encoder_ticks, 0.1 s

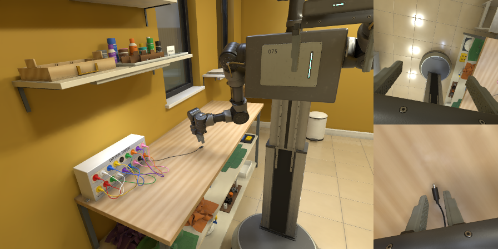R joints -26 -2 61 104 60 -107 79, -47 -527 57, -19 7 -98, 34 94 0, 27. L joints 138 -1 -133 65 -78 60 143, 574 128 642, 0 0 -100, 0 -100 0, 110. Torso joints 932. Base. Camera 1097 119 717, -78 -51 -38, -52 85 -8
1750,2021,2743,3235,2736,836,2946,27,3622,2042,536,2792,1163,2736,3675,110,932,0,0,2048

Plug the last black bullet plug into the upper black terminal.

1757,2020,2747,3226,2737,846,2939,27,3622,2041,536,2791,1163,2737,3674,110,932,0,0,2048
